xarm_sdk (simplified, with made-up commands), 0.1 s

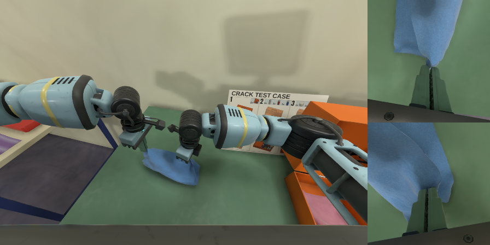R 414 -16 79, 2 2 -100, 89 -45 1, 2. L 421 156 149, -1 1 -100, -95 31 1, 2. Base. Head 0 44. Camera 148 0 549, 72 0 -70, 0 -100 0
right.set_servo_cartesian([413.7, -15.8, 79.2, 179.4, -1.6, 63.1])
right.set_gripper_position(13)
left.set_servo_cartesian([421.5, 155.8, 148.8, 179.6, 0.3, -107.9])
left.set_gripper_position(13)
base.move(0.0, 0.0, 0.0)
head.move(0.1, 44.0)

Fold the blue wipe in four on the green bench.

right.set_servo_cartesian([403.7, -27.9, 103.0, 179.6, -1.0, 66.1])
right.set_gripper_position(11)
left.set_servo_cartesian([435.4, 149.5, 161.5, 180.1, 0.4, -109.0])
left.set_gripper_position(1)
head.move(0.1, 44.1)
